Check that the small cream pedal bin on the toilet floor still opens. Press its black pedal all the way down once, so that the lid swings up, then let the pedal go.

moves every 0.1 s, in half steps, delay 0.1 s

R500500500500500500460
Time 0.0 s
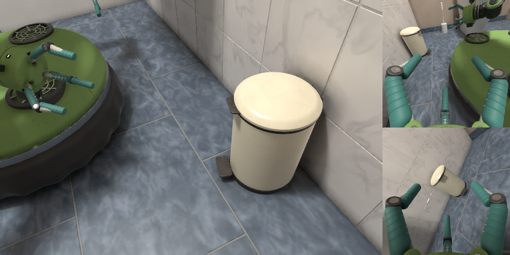C547 R443570349595520476470532410102e377514310 L420570455531522408414464463102e343533481

R515502500494496505460
R538508499486492510460
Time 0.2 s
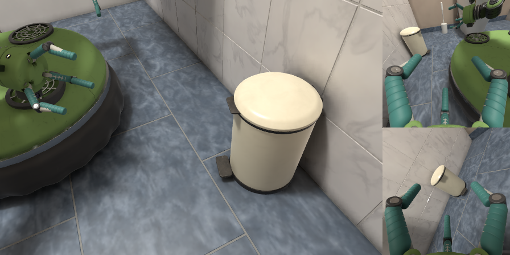C547 R443570349595520476470532410097e377514310 L420570455531522408414464463102e343533481

R566514498480488517460
R582520498475484519460
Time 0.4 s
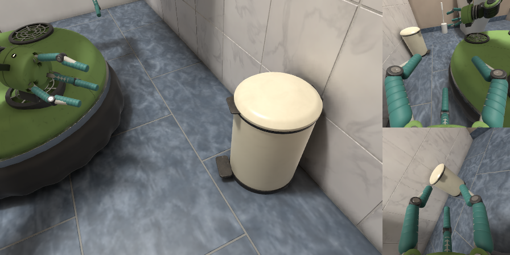C547 R447571349595522477472527408051e378514310 L420570455531522408414464463102e343533481

R590524499472482523460
R592528500469480524462
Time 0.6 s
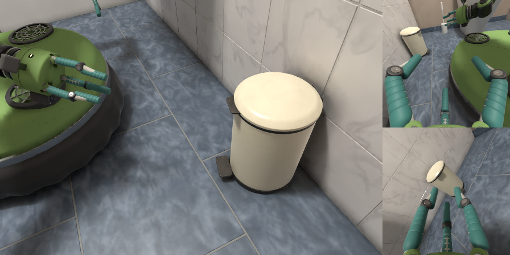C547 R455573349594526480475518405027e382514308 L420570455531522408414464463102e343533481

R593532498469480524500
R593536498469480524500
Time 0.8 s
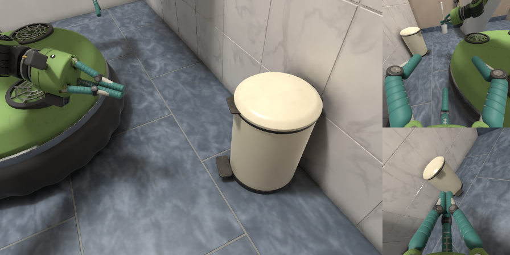C547 R465576349593533484481504402002e390515306 L420570455531522408414464463102e343533481

R593540498469480524500
R593546498469482526500
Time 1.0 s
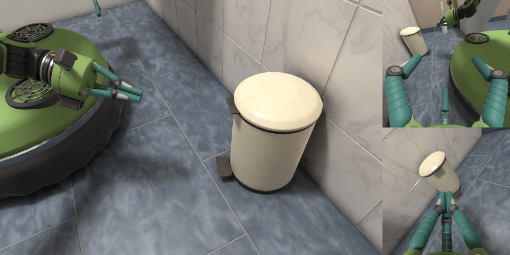C547 R472578348592537485486496401002e393515306 L420570455531522408414464463102e343533481

R591550497469482526500
R591554497469482526500
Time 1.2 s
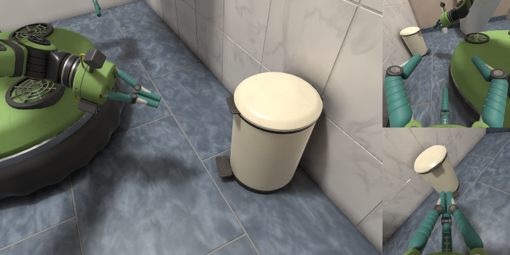C547 R480583348590542487492486401002e399516307 L420570455531522408414464463102e343533481

R590558499471480525500
R591560497471480525500
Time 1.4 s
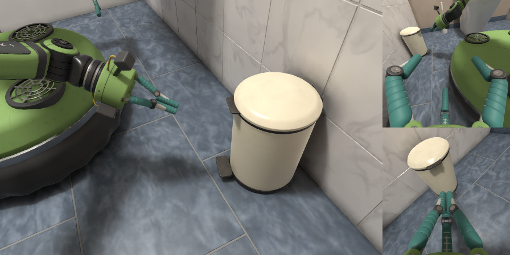C547 R488588348587548487499476403002e406518308 L420570455531522408414464463102e343533481

R585558497474482523500
R572554497474484521500
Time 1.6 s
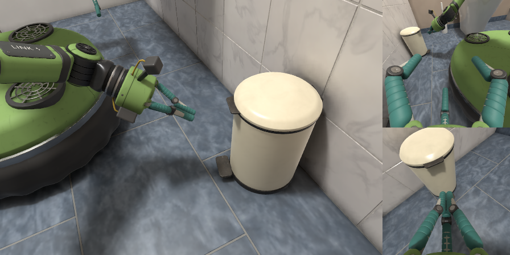C547 R498594347583554488509466406002e416520312 L420570455531522408414464463102e343533481

R551538499483490516500
R525520500
